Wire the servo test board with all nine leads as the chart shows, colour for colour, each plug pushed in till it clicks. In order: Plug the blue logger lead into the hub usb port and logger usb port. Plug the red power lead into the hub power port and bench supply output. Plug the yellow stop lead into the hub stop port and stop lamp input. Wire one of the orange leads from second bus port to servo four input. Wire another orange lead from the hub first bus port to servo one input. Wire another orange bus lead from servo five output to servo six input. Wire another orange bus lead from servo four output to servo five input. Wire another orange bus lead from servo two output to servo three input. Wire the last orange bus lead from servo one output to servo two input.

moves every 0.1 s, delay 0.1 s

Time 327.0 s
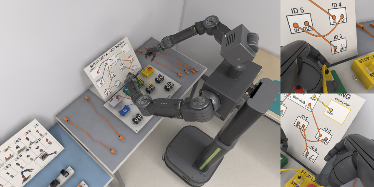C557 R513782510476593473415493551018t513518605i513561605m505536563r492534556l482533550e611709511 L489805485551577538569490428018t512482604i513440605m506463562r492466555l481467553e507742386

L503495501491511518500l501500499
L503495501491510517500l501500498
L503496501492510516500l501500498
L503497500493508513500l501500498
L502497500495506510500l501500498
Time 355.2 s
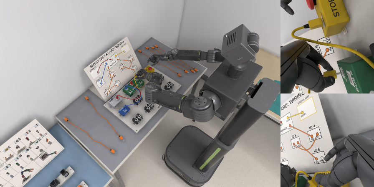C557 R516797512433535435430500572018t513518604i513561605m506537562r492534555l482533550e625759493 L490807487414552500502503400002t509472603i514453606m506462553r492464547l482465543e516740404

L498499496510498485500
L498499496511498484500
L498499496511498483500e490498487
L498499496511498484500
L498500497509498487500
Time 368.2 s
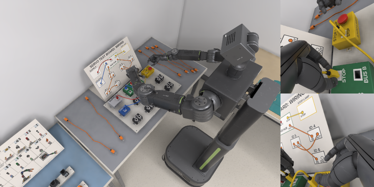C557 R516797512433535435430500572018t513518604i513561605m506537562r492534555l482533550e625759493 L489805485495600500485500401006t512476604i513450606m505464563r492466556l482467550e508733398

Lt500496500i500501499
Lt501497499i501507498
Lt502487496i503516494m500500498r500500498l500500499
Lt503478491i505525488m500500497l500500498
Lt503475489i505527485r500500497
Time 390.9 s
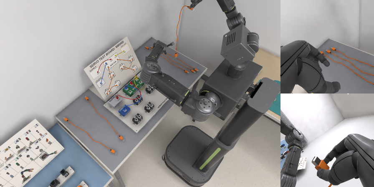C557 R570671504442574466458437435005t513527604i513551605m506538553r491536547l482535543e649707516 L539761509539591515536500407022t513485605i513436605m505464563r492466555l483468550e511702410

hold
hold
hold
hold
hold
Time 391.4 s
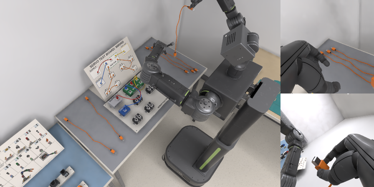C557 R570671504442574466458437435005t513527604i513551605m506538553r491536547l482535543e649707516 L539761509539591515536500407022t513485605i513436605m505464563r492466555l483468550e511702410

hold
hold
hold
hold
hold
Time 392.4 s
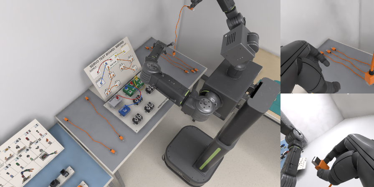C557 R570671504442574466458437435005t513527604i513551605m506538553r491536547l482535543e649707516 L539761509539591515536500407022t513485605i513436605m505464563r492466555l483468550e511702410

hold
hold
hold
hold
hold
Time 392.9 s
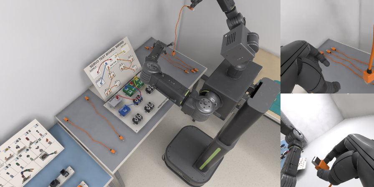C557 R570671504442574466458437435005t513527604i513551605m506538553r491536547l482535543e649707516 L539761509539591515536500407022t513485605i513436605m505464563r492466555l483468550e511702410

hold
hold
hold
hold
hold
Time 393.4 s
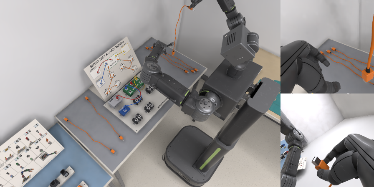C557 R570671504442574466458437435005t513527604i513551605m506538553r491536547l482535543e649707516 L539761509539591515536500407022t513485605i513436605m505464563r492466555l483468550e511702410

hold
hold
hold
hold
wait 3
L505500497499499500500t500498500i500501500
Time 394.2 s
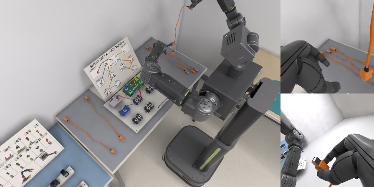C557 R570671504442574466458437435005t513527604i513551605m506538553r491536547l482535543e649707516 L539761509539591515536500407022t513485605i513436605m505464563r492466555l483468550e511702410

L510502495499497500500t500495500i500504500l500500499
L519503493497495499500t501484497i502515497m500500498r500500498l500500498
L526505491496493499500t500496499i500504499m500500499r499500500l500499500
L529505494496493499500t499504500i499496500m500500501r500500501l500500501
L529504497497494499500m500500501l500500501
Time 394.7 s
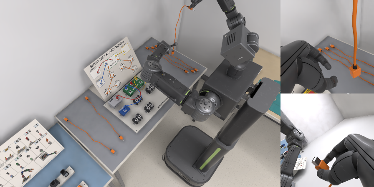C557 R570671504442574466458437435005t513527604i513551605m506538553r491536547l482535543e649707516 L545762508539591515541497409009t513476603i514445604m505464561r492466555l482467550e512700411

L525502502i499496501
L521500505
L516499505e511500511
L511499503e509499509
R500499497 L507499501
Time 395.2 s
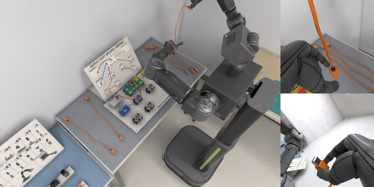C557 R570671504442574466458437435005t513527604i513551605m506538553r491536547l482535543e649707516 L554763509539591514545495411019t512482604i512438605m505464562r492466556l482467550e517700415

hold
hold
hold
hold
hold
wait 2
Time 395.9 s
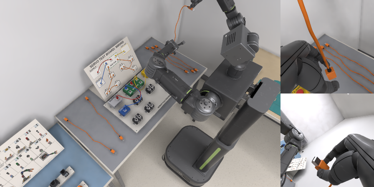C557 R570671503442574466458437435005t513527604i513551605m506538553r491536547l482535543e649707516 L556763510539591514545495411019t512483604i512438605m505464562r492466556l482467550e518699417

hold
hold
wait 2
Lt500499500
Lt500495500i500505500
hold
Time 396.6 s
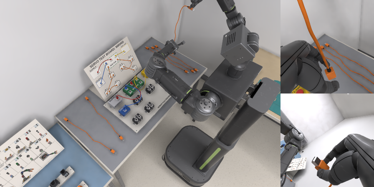C557 R570671504442574466458437435005t513527604i513551605m506538553r491536547l482535543e649707516 L556763510539591514545495411019t512482604i512438605m505464562r492466556l482467550e518699417

Li500505500
Lt500497500i500505500
Lt500497500i500505500
Lt500497500i500505500
Lt500497500i500505500
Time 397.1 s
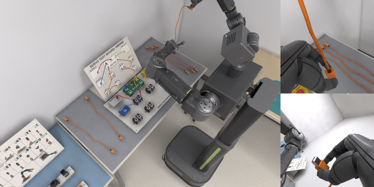C557 R570671504442574466458437435005t513527604i513551605m506538553r491536547l482535543e649707516 L556763510539591514545495411009t512477604i513446605m505464562r492466556l482467550e518699417

Lt500497500i500505500
Lt500496500i500505500
Lt500498500
Lt501495499i501507498r500500499
Rt500518494 Lt501488496i502513495m500500498r500500498l500500498
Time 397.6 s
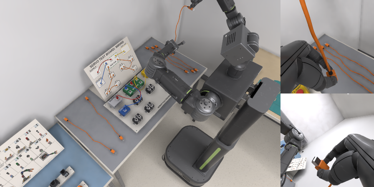C557 R570671504442574466458437435005t513527604i513551605m506538553r491536547l482535543e649707516 L556763510539591514545495411004t512474605i513451606m505464562r492466556l482467550e518699417

Lt502481493i503519491m500500497r500500497l501500498
Li503517492l501500498
Lt502480493i502519492m500500497r500500498l501500498
Lt505481493m500500497r500500498l500500498
Lt508482493i498518491r500500498l500500498
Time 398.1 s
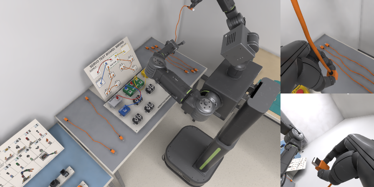C557 R570671504442574466458437435005t512527604i513551605m506538553r491536547l482535543e649707516 L556763510539591514545495411000t509471604i519454605m505464559r492467553l483467548e518699417

Lm500500497r500500498l500500498
hold
Li504518492m500500498r500500498l500499498
hold
Lm500499498r499499498
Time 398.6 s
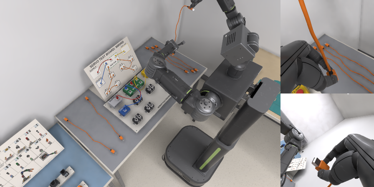C557 R570671504442574466458437435005t512527604i513551605m506538553r491536547l482535543e649707516 L556763510539591514545495411002t514473604i513453605m505464555r492467550l482467545e518699417

hold
Rt503518493
hold
R500501498 L499498497t501480493r500499499l500499499
R501506497502500499500 L495493495502500501500
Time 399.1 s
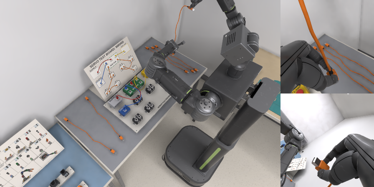C557 R570671504442574466458437435005t512527604i513551605m506538553r491536547l482535543e649707516 L556763510539591514545495411002t515473604i513453605m505463553r491466548l482466544e518699417

R503514496503501498500 L490485491503499502500
R505526493505501497500 L481474485505498504500
R507537491507502496500 L474463480507497505500
R508547490509502494500 L467455476508496506500t500480492r500499500e477472466
R508551490510502494500 L464451474509496507500e478471463
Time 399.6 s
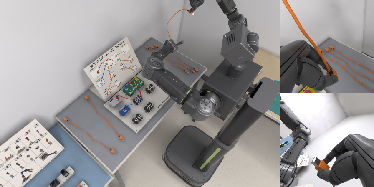C557 R571678503443577470455441433005t513527604i513551605m506538553r491536547l482535543e653710515 L550757506536591519547501411002t515473605i513453605m505463553r492465547l482465543e513695411

R509553490510502493500 L463449473509496507500e480471461
R508554490510502493500 L462449472509496507500e481474458
R506553488510502493500 L463448472509496507500e484474457
R502551486510502493500 L463448472509496507500
R493546482510502493500 L466446474510496508500
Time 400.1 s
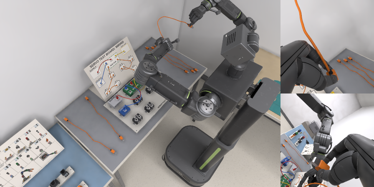C557 R574700500449584483448454428005t513527604i513551605m506538553r491536547l482535543e667713511 L535737497525591533551517415002t514472604i513453606m505463553r492464547l482465543e505684395

R484542477510502493500 L469444476512495509500
R474538473510503493500 L476441479514494511500e495482464
R469535470510503494500e471511509 L482438481515493512500e498482469
R466533469510503494500e464512510 L487436482516493513500e501482474
R466532468510502494500e459512510 L489434483517493513500e502484476
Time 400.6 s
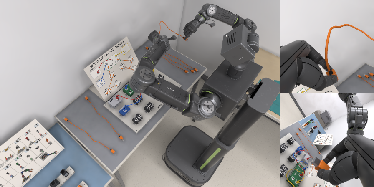C557 R568718492458591496442470424005t513527604i513551605m506538553r491536547l482535543e665715511 L523714489511586550553537424002t514472604i513453606m505463553r492464547l482465543e501676379

R465532468510502494500 L490434484517493513500e503485479
R465533467510503494500 L490434485517493513500e504486481
R464533467510503494500 L490434485517492513500e504487484
R465533468510503494500 L491435485518492513500e504489486
R466532469510502495500 L491437485517492513500t500481492i504519491e504490487
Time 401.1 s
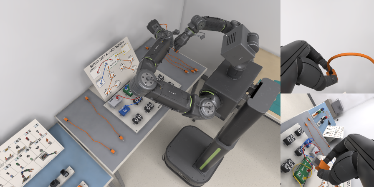C557 R554732480467594510437486423005t513527604i513551605m506538553r491536547l482535543e647720514 L518687484490572568551563441002t513472604i513453606m505463553r492464547l482465543e502670370

R469529471509502495500 L492442486516493512500e504491490
R475523476507502496500 L494453489513495510500e504493493
R482517483505502497500 L496466492510496507500e502495496
R490510490 L498480495
R496504495 L500490498503499502500t505480493i503518492
